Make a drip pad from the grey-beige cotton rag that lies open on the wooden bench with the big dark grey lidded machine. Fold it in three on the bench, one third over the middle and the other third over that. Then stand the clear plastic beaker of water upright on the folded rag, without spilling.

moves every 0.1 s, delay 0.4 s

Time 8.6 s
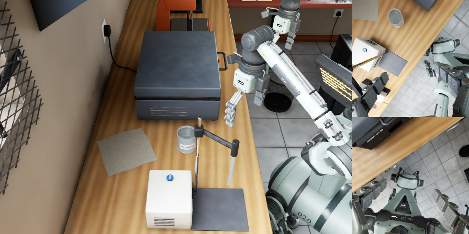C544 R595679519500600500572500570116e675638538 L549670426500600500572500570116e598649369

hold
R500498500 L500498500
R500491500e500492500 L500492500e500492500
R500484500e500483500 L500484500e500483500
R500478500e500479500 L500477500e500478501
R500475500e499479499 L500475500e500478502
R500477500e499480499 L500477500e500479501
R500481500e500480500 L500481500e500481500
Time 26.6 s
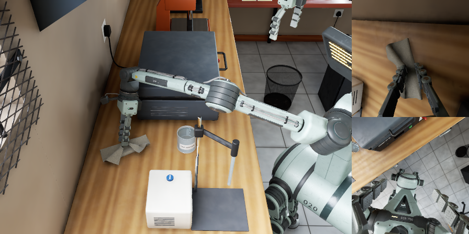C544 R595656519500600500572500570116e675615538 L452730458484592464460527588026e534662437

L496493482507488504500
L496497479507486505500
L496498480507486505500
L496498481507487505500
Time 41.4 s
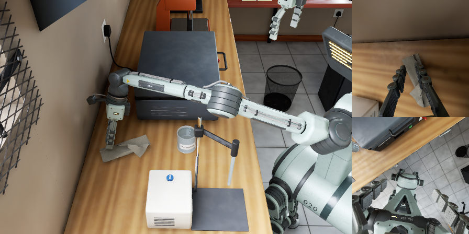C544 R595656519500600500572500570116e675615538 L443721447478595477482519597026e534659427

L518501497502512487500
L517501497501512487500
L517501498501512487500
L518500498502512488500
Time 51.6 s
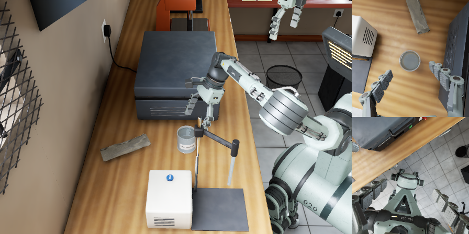C544 R595656519500600500572500570116e675615538 L516709458465593486463500593098e561633388

L496510499
L493519497
L491526496500500500494
L491527496
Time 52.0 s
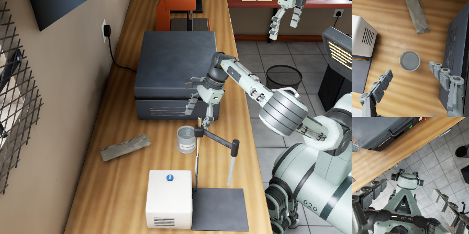C544 R595656519500600500572500570116e675615538 L516709458465593486463500593098e561633387

L491524497500500500490
L492520497
L493517497500500501489
L495513498
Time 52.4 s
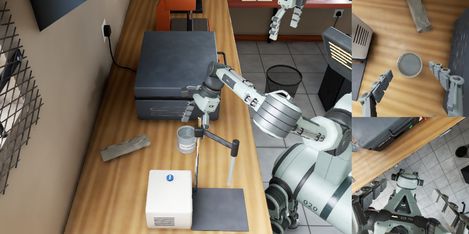C544 R595656519500600500572500570116e675615538 L512719457465593486463500593098e558636388

L497508499
L499504499
hold
hold
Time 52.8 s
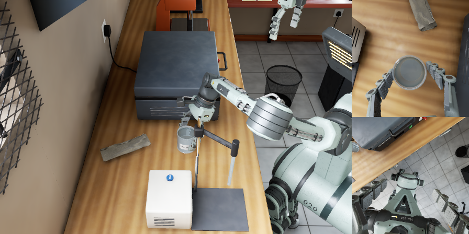C544 R595656519500600500572500570116e675615538 L509727456465593486463500593086e555639389

L500500500500500500490
hold
hold
hold
hold
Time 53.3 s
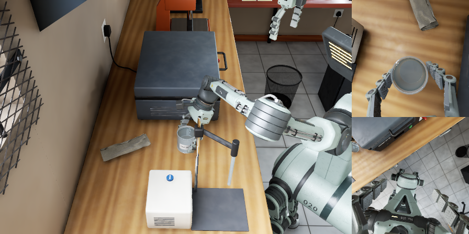C544 R595656519500600500572500570116e675615538 L508729455465593486463500593086e554640389

hold
L500499501500500500490
hold
L500500500
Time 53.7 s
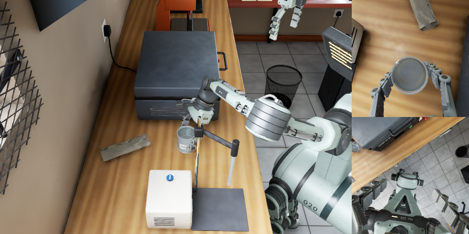C544 R595656519500600500572500570116e675615538 L508729455465593486463500593076e554640389

hold
L500500500500500500494
hold
hold
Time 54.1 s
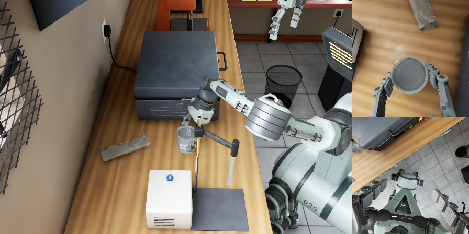C544 R595656519500600500572500570116e675615538 L508729456465593486463500593070e554640389

L500497500
L500492500
L500485500
L500480500
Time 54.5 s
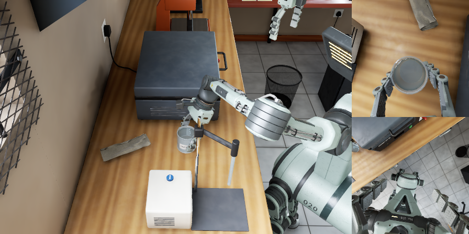C544 R595656519500600500572500570116e675615538 L508729456465593486463500593069e554640389

L500479500
L500483500
L500488500
L500493500
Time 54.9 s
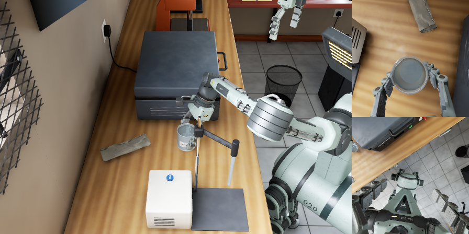C544 R595656519500600500572500570116e675615538 L508724455465593486463500593069e555639388

L500496500
hold
hold
hold
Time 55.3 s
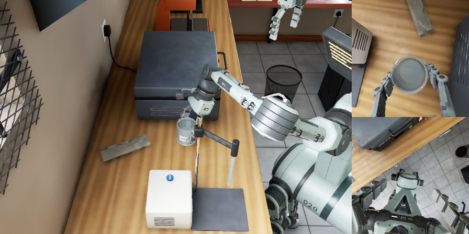C544 R595656519500600500572500570116e675615538 L508718455465593486463500593069e557638387

hold
hold
hold
L497499501500499500500
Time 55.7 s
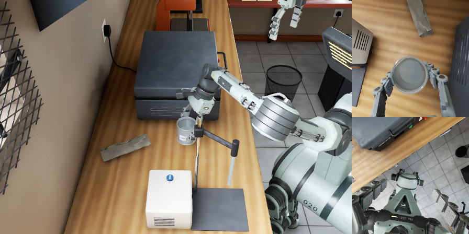C544 R595656519500600500572500570116e675615538 L508718455465593486463500593069e557637387

L494498502
L488496502500497500500
L482495502500496500500
L475494504500495500500
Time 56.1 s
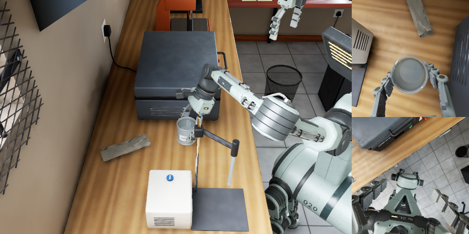C544 R595656519500600500572500570116e675615538 L508718455465593486463500593069e557637387

L469493504500493500500
L463491504501492501500
L459491502501491501500
L457492500500490501500
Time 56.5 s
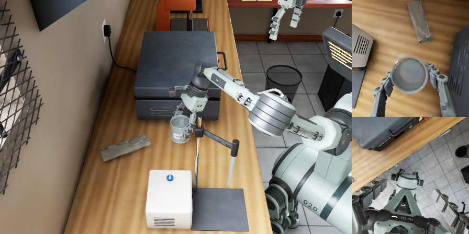C544 R595656519500600500572500570116e675615538 L502716456466593484458501591069e556637390

L457493498500490501500e486508524
L457495495500490501500e484515519
L459498491500490501500
L463504489500491501500
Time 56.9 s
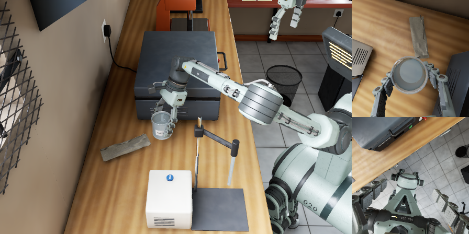C544 R595656519500600500572500570116e675615538 L484713457469593480446500584069e551637400

L469509488500492501500
L475514488500493501500
L481516490500495501500
L487516494500497501500
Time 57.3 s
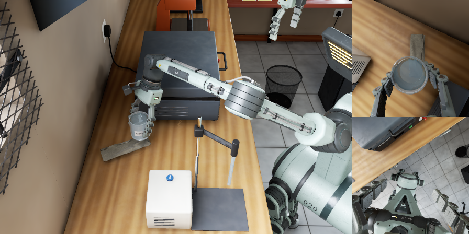C544 R595656519500600500572500570116e675615538 L466712454473593475434501575069e544643410

L493515498500498501500
L496514503
L497514505
L497512507
